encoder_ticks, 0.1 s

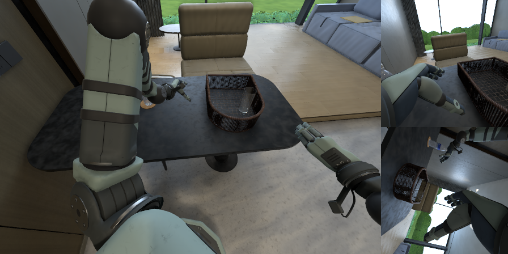R joints 144 41 23 130 -23 22 -129, 520 -80 277, 88 14 -46, -1 96 28, 81, tips 12 -11 103, 18 89 104, 3 90 105, -10 90 102. L joints 144 16 -39 117 -37 35 27, 540 415 204, 64 -35 -69, -61 -78 -17, 81, tips 12 10 103, 18 -89 104, 4 -89 106, -10 -90 103. Torso joints 651. Camera 113 49 629, 49 40 -77, 63 -78 0
3682,2517,2310,3528,1784,2297,581,81,12,-11,103,18,89,104,3,90,105,-10,90,102,3685,2228,1607,3384,1624,2443,2357,81,12,10,103,18,-89,104,4,-89,106,-10,-90,103,651

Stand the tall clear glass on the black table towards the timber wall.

3683,2518,2310,3529,1784,2296,581,81,12,-11,103,18,88,105,3,90,105,-10,89,102,3650,2146,1686,3340,1724,2439,2459,80,12,11,104,18,-89,104,4,-89,105,-10,-90,103,650
